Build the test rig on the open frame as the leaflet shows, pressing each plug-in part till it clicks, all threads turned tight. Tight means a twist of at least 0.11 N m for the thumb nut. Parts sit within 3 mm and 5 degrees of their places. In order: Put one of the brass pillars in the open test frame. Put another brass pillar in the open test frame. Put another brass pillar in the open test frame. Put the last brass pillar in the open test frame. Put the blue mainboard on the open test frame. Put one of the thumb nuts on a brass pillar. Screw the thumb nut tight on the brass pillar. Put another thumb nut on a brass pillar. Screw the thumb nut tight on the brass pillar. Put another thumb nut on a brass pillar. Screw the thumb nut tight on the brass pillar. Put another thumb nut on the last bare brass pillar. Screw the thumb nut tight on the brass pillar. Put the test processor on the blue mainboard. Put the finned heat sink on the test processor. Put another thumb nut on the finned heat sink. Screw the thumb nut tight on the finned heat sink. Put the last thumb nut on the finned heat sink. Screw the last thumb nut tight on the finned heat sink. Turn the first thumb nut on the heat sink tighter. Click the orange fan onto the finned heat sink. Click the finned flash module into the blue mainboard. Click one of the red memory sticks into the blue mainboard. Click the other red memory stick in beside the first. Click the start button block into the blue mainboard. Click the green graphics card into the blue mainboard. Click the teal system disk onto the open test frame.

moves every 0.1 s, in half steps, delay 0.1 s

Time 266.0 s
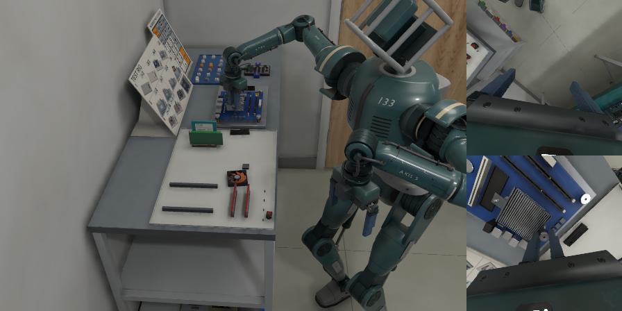C537 R487744650500600499573500432018e557673672 L558701446499600500550500413110e627668422

hold
hold
R500498498500498500510
R500498498500498500507
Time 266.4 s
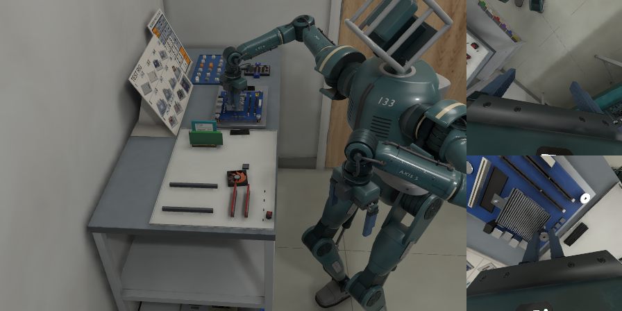C537 R487744650500600499572500431019e557673672 L558701446499600500550500413110e627668422

hold
hold
R500502500500474500500
R500500500500430500500e504506502
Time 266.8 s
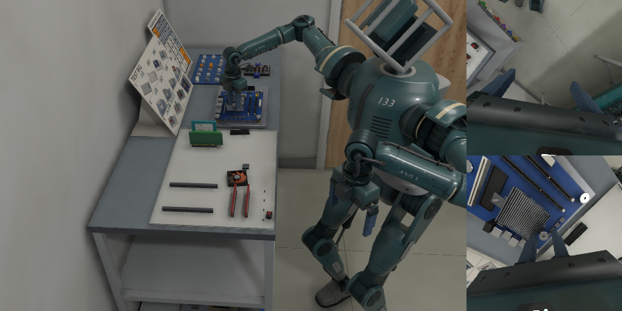C537 R487744649500600499573500432028e557674672 L558701446499600500550500413110e627668422

R500500500500396500500
R500500500500386500500
R500500500500384500500
R500500500500384500500e504504502
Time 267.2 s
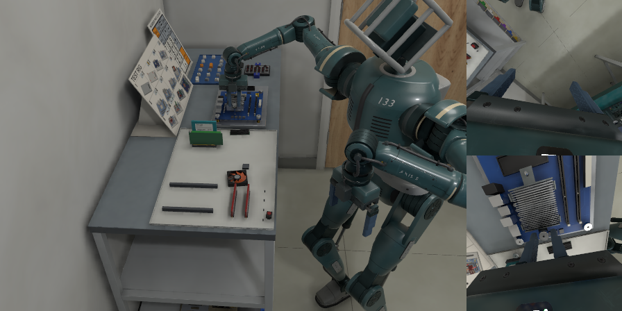C537 R487744649500600499600500500025e557674672 L558701446499600500550500413110e627668422

R500500502500384500500
R500500500500384500500
R500500500500384500500e500502500
R500500500500384500500
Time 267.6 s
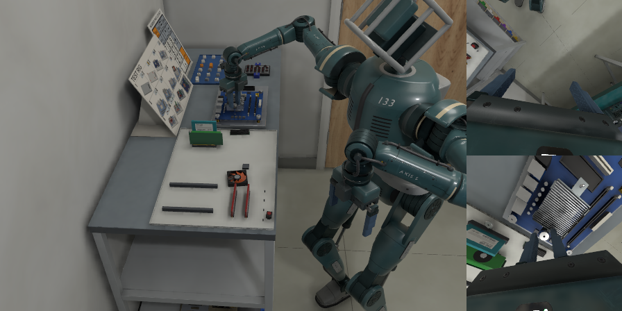C537 R487744649500600499566501575025e557674672 L558701446499600500550500413110e627667422

R500500502500384500500
R500500500500384500500e498506500
R500500500500384500500
R500500500500384500500
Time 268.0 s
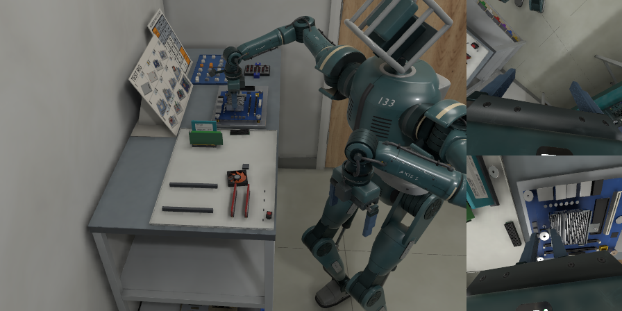C537 R487744649500600499487501599025e557675672 L558701446499600500550500413110e627668422

R500500500502384500500
R500500500500384500500e500502500
R500500500500384500500
R500500500500384500500
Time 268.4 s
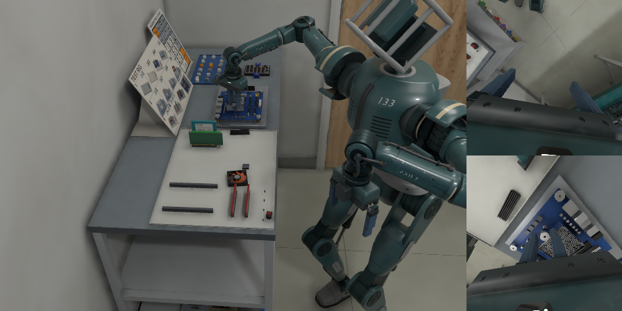C537 R487744650500600499417500555025e557675672 L558701446499600500550500413110e627668422

R500500500500410500487
R500500500500454500500e498508500
hold
hold
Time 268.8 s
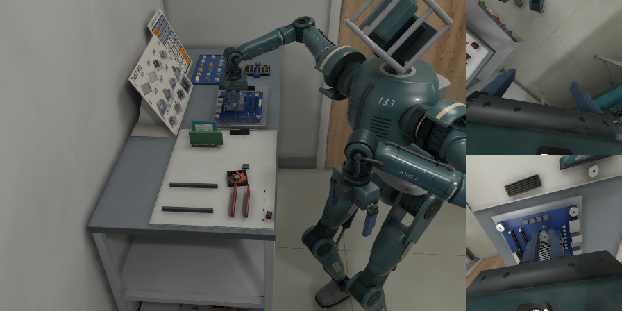C537 R487744650499600499400499507019e557675672 L558701446499600500550500413110e627668422

R500500500500526500500
R500500500500570500500
R500500500500604500490
R500500500500614500500
